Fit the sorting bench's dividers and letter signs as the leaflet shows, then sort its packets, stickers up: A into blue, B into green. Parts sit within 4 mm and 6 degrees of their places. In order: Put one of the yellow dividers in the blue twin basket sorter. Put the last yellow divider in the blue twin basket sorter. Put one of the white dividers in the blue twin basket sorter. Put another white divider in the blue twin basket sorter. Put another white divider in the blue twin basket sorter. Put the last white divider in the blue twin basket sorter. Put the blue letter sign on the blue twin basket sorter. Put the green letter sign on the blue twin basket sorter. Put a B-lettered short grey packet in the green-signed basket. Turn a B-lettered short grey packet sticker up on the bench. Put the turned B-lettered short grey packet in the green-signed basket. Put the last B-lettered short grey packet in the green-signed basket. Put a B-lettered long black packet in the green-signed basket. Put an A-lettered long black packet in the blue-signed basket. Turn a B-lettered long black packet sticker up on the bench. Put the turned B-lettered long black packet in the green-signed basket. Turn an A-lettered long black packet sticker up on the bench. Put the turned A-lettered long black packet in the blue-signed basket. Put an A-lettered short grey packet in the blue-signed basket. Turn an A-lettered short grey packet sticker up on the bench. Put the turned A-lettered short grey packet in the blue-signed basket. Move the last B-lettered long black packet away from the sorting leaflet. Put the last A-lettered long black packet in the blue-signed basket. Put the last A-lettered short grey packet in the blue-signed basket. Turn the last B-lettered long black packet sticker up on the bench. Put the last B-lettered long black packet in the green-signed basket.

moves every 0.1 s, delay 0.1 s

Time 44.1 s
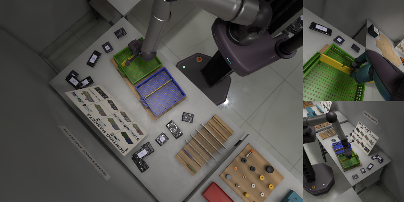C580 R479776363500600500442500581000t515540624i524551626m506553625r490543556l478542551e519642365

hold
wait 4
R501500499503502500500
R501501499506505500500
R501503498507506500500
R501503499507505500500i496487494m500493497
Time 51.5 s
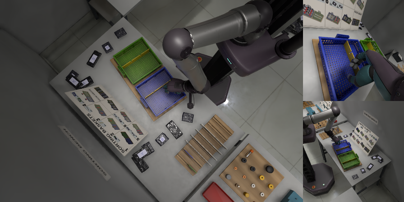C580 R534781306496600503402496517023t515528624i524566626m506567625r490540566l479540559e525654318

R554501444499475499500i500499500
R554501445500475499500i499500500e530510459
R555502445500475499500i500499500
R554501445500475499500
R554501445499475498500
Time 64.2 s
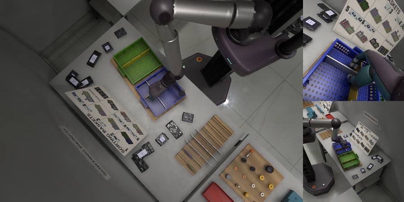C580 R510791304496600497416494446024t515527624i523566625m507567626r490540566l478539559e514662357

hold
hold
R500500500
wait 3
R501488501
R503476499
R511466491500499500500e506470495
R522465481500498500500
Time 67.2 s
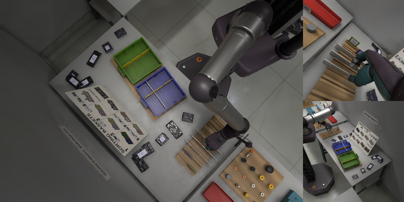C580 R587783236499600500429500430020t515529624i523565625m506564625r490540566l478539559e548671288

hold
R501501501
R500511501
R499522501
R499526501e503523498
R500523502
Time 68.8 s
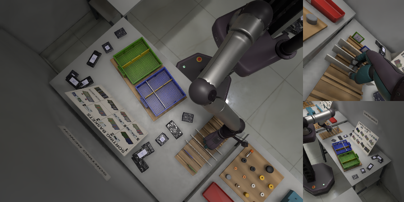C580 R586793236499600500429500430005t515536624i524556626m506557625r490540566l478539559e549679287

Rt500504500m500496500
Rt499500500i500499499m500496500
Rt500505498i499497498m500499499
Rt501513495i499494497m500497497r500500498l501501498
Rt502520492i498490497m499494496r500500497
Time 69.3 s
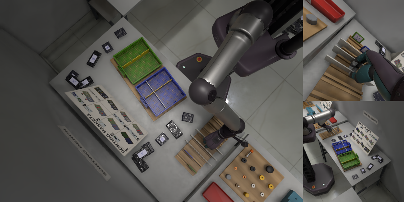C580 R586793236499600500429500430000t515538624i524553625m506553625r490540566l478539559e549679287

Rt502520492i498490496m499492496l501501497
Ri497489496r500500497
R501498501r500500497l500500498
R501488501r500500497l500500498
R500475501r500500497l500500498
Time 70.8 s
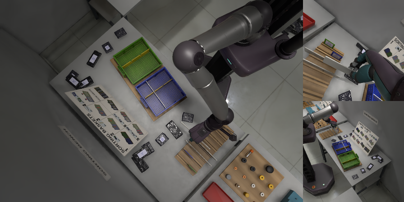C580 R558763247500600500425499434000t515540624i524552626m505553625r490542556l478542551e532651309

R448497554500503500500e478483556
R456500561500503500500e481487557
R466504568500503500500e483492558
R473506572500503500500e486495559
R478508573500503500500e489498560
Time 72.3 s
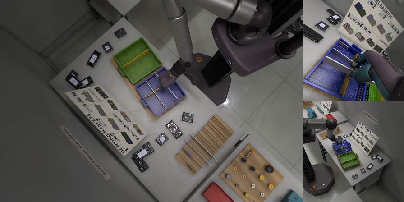C580 R524776315500600500419500442000t515540624i524552626m505553625r490542556l478542551e518652376

hold
hold
R501499499500502503500
R501500499499504506500
R502500499499505508500
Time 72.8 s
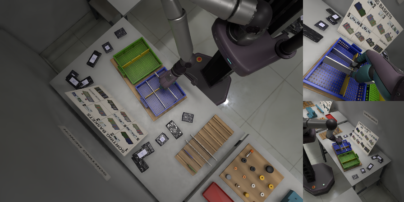C580 R524776315498600500418498443000t515540624i524552626m505553625r490542556l478542551e517653375

R502501499500505507500
R502500499500503505500
hold
hold
hold
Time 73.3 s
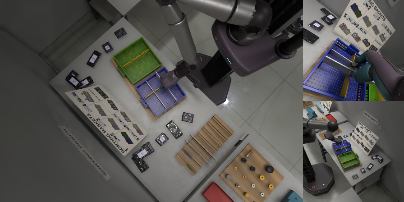C580 R524777314490599500415491447000t515540624i524552626m505553625r490542556l478542551e516659373

R501500502501500501500t504518492i497489495m500492495r500501500
hold
R501504502
R501507501
R501509501
R501507500
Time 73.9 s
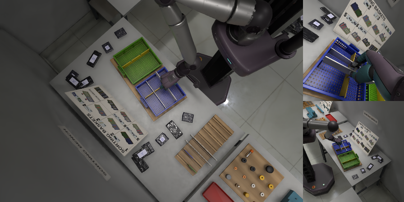C580 R524778315489599501416491447000t515540624i524551625m506553624r490543556l478542551e515660373

R501504499
R502502497
R503502498499500499500
R502502499498500498500
R502503500497499497500
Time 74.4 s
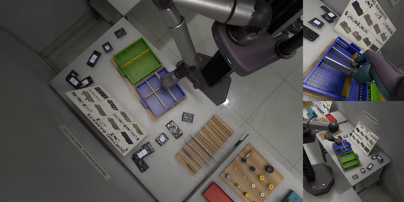C580 R524780314489599501415491447000t514540624i523551625m506553624r490543556l478542551e515662372

R501503499497498497500
R502502499497499498500
R503501500498501499500
R504501500499502499500
R504501500499502499500
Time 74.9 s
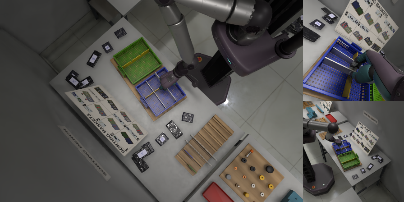C580 R524781315492600497416492447000t514540624i523551625m506553624r490543556l478542551e515663375

R502501500
R501501500498500499500
R500503500
R500505500499499500500t505519493m499493497
R500504500500499500500
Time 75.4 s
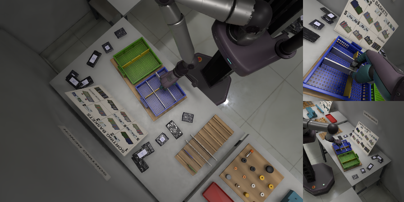C580 R524782315493600496415492448000t514540624i523551625m506553624r490543556l478542551e515664376

hold
hold
R501500501
hold
hold
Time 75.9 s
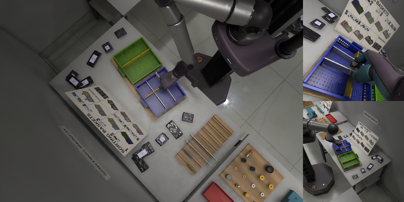C580 R524783315493600496415492448000t515540624i524552625m505553624r490543556l478542551e515665376

hold
R501494500499500499500
R501488501498500499500
R500484501496500497500
R500484502493500494500e509483524
R500487502492499493500e511487530
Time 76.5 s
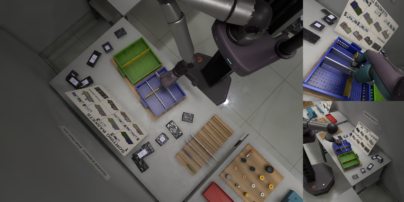C580 R524780315495600494415492448000t515540624i524552625m505554625r490543556l478542551e516661378

R500489503492499493500
R500493501
R500496500497500498500
hold
hold
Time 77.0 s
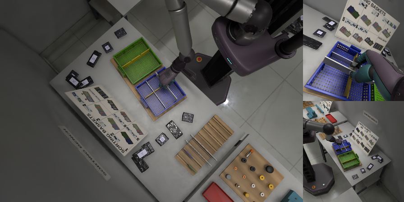C580 R524776315503599485415495448000t515540624i524552625m505554625r490543556l478542551e520657388

R501499501
R501499501501500500500
R501500500503500502500
R502501499506500504500
R502502498507501506500
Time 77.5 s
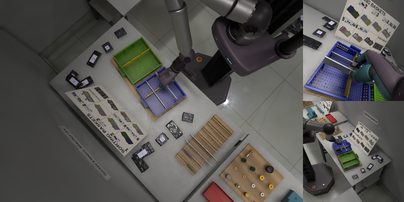C580 R524776315502599486415495448000t515540624i524552625m505554625r490543556l478542551e520657387

R502501498508500507500
R502501498508500506500
R502502499507500506500
R502505500505501504500
R502508500
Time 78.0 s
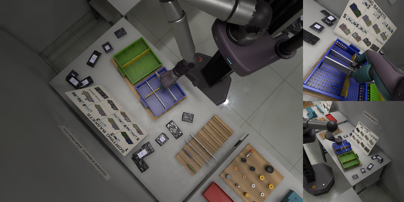C580 R524777315493600497415493448000t515540624i524552625m505554625r490543556l478542551e516657376

R501508500
R500507500
R501504499
R503502497
R503501498499499499500
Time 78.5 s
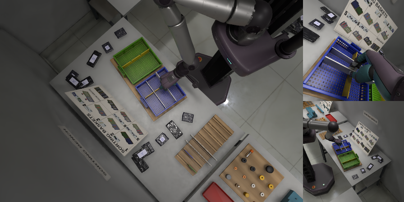C580 R524780314492600499415493448000t515540624i524552625m505554625r490543556l478542551e515661372

R501502500498499498500
R500502501497499498500
R500502500497499498500
R501502500
R501501501498501499500
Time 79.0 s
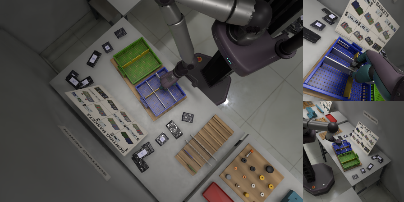C580 R524781314495600496415493447000t515540624i524552625m505554625r490543556l478542551e515662375

R502501501498502499500
hold
R502501501499501499500
R501502501499500499500
R500504501
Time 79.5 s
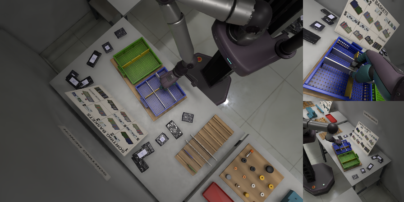C580 R525782314496600494414493449000t515540624i524552625m505554625r490543556l478542551e516663377

R499505501500499500500
hold
hold
hold
R501508501e500512504
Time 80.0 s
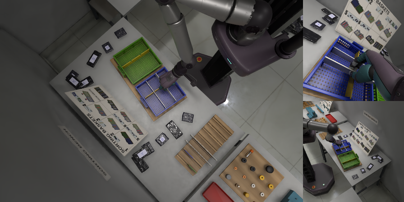C580 R524783315496600494415493448000t515540624i524552625m505554625r490543556l478542551e516664377

R501517501e499521502
R501521501
R500519501t503514495i498491496m500494497
R501512501t501505499i499497499m500498499
Rt500499500i500501500m500501500
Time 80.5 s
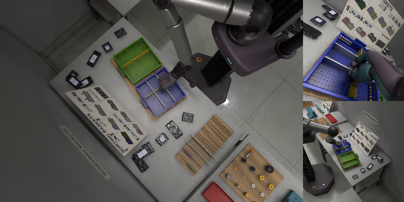C580 R524790315496600494415493448000t515540624i524552625m505554625r490543556l478542551e515670378

Rt500497500i500503500m500503500
R501501500t500495500i500505500m500505500
Rt500487500i500514500m500512500r500498503l500499504
Rt500490500m500510500l500499503
Ri500508500m501506500r500498507l501498505
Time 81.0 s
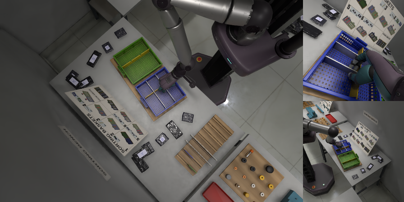C580 R524791315496600494415494448017t515531624i524563626m505563625r490542558l478541553e515672377

Rr500500504l500500503
Ri500499499r500500503l500501503
Rr500500502l500500502
hold
Rr500500502
Rr500500502l501500501
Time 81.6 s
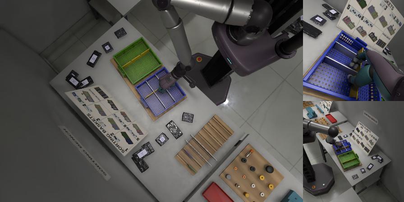C580 R524791315496600494415493448024t515527624i524566625m506567625r490541564l478540558e515672377

hold
Rr500499501
R501498501l500499501
R501489501
R502478499
R508468488500499500500
R517466475500498500500
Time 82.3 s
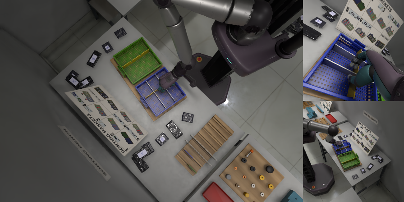C580 R524786314496600493415493448024t515527624i524566625m506567625r490540566l478539559e515669377

R527472459501497500500e495489462
R534481447501496500500
R538488440502495499500
R539490438502495499500e499511434
R540492438502495499500e503512435
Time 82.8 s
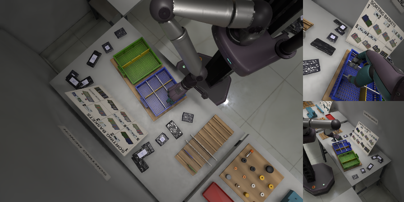C580 R537776294497600495418495443024t515527624i524566625m506567625r490540566l478539559e513664360

R540495438501495500500i500502500e507515436
R540498438501495500500t501506499i499499500m500498500e512516435
R540501438501495500500t500501500m500499500e517517436
R540504439501495499500t500505499m500498499
R540508439501495499500t500499501i500499501m500500501e524519442
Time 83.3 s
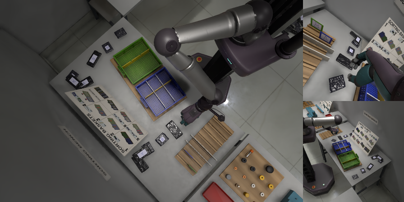C580 R555775266498600497422497437021t515530624i523566625m506565625r490540566l478539559e518670330

R539510439501495499500t500504499i501500500m500498500e528522446
R538512440501495499500t500498501i501499501m500500501e531522449
R536512443501496500500i500499500e532521454
R533512448500496500500
R527509460500497500500
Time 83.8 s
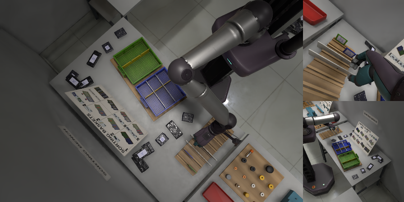C580 R573781236499600500427499431020t515529625i524564625m506565626r490540566l478539559e533681302

R519506471
R510502485500499499500
R504500494
hold
hold
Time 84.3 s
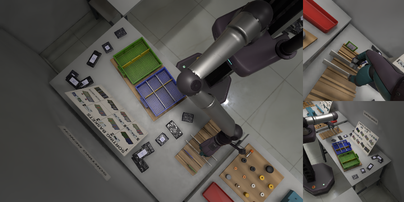C580 R578783229500600500429500430021t515529625i523564625m506565626r490540566l478539559e539683297

hold
hold
hold
R500499502
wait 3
R501511501
R501522500
R501527500e507521497
R500523500
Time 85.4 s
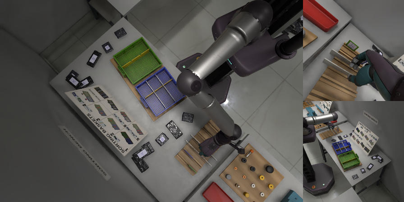C580 R579786229500600500429500430021t515529625i523564625m506565626r490540566l478539559e539685296

R501514502
R500506501
hold
Rt500506500i500495500m500494500
hold
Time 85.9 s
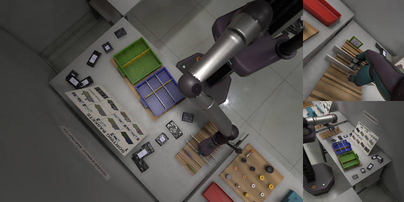C580 R578793228500600500429500430021t515529625i523564625m506565626r490540566l478539559e541690296

Rt500506500i500495500m500494500
Rt500506500i500495500m500494500
Rt500505500i500495500m500494500
Rt500505500i500495500m500494500
Rt500506500i500494500m500495500
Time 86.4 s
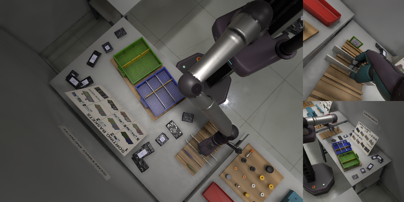C580 R578793228500600500429500430003t515538625i524556626m506555626r490540566l478539559e541690296

Rt500505498i500498499m500497498
Rt501513495i499496498m499494496r500501498l500500498
Rt502520491i498493496m499491494r500500497l501500497
Rt502520491i498492496r500500497
Rt502520492i498491496m499489495r500500497l501501497
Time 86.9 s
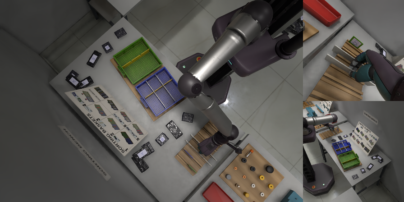C580 R578793228500600500429500430000t515541624i524554625m507553625r490540564l479539557e541690296

R501497502r500500497
R501487502r500500497l500501498
R500475502m499489494r500500497l500500498
R500459502
R497450505r500501497l500501498e488470508
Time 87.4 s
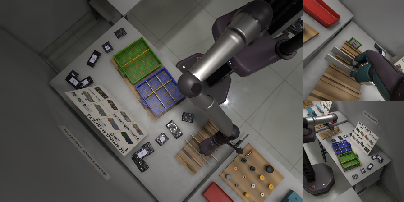C580 R579789229500600500429500430000t515541624i524553625m507553626r490540560l479540554e540687296

R486455519
R473467535500501500500
R461482549r499501499l500501499e467477543
R456493556500502500500e466484551
R454499559500502500500e468484555
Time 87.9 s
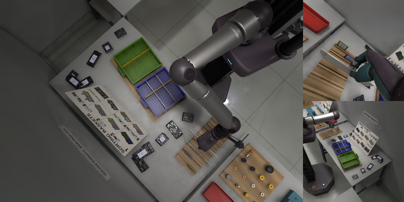C580 R570773238500600499428500430000t515541624i524553625m508553626r490541557l478541552e530674307

R453500560500502500500t502520492r500502499e472483558
R452499560500502500500e476481561
R453500561501503500500e480484564
R453500560e485482565
R453500560500502500500e490480567
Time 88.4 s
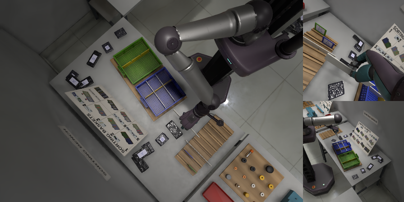C580 R549773264500600500426500433000t515541624i524553625m508553626r490543556l478542551e517667333

R452500560500502500500e495478568
R452500561500503500500e500478568
R453500561e506479564
R453499560500502500500e510478564
R453499560500502500500e514479560
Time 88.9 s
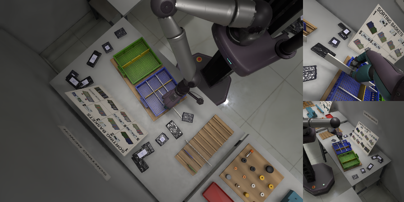C580 R527773291500600500423500436000t515541624i524553625m508553626r490543556l478542551e515657363

R452499560500503500500e517481557
R452500560e520485553
R453500560500502500500
R453500560500502501500
R453499559500503501500
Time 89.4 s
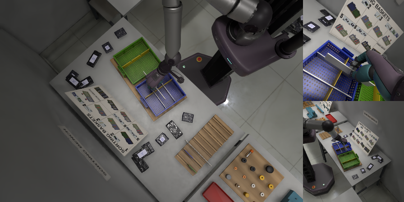C580 R503773320500600500421500438000t515541624i524553625m508553626r490543556l478542551e524649392

R453500559
R453500559500502500500
R455500557500502500500
R460501551500502500500t503520492i498492497m497488494
R472506536
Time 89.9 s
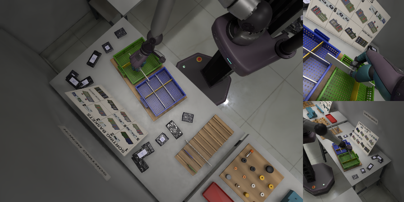C580 R484773344500600500420500441000t515541624i524553625m508553626r490543556l478542551e531648404

R485511520
R494510507m500490495
hold
R501500500
hold
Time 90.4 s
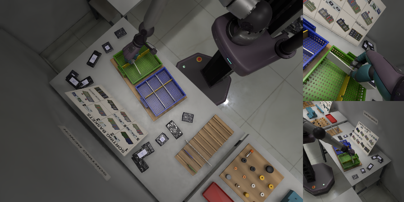C580 R476777353500600500419500441000t516541624i524554625m505552625r490543556l478542551e532653409

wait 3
R501499499
R502499498
hold
Rt501519492i498490496m500490494
hold
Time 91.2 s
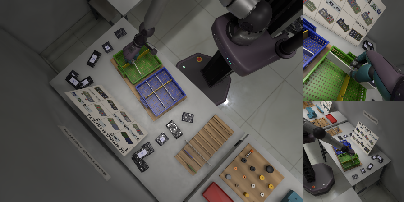C580 R476777353500600500419500442000t516541624i524554625m505552625r490543556l478542551e532653409

hold
R501500499501497503500
R501500499502494506500
R502501498502492507500
R502501499502492507500
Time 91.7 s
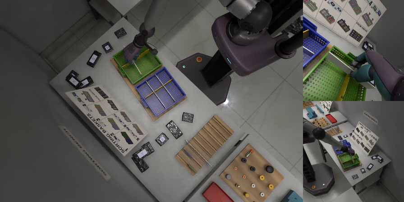C580 R476777353497600501421498439000t516540624i524554625m505552625r490543556l478542551e533654410

R501500499501494505500
hold
hold
hold
hold
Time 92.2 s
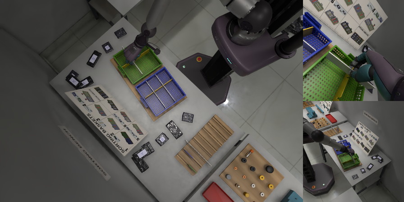C580 R476777352490600502426494433000t516540624i524554625m505552625r490543556l478542551e535657413

R502499500500501499500
R502500500
R502504500500501499500
R501507500
R501508500
R501507499
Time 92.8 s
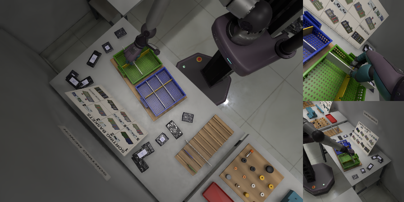C580 R476779353492600502425495434000t516540624i524554625m505552625r490543556l478542551e534658413

R503504497
R504502496
R504501497499500500500
R502502499497500498500
R501502499497499498500
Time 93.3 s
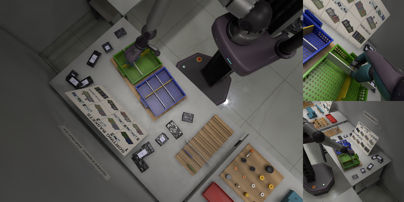C580 R476781352491600501425494434000t515540624i524554625m505552625r490543556l478542551e533660413

R500502499497498498500
R501501499498499499500
R502501500498501499500
R503500500499502499500t500520492m500491495
R503500500499503499500
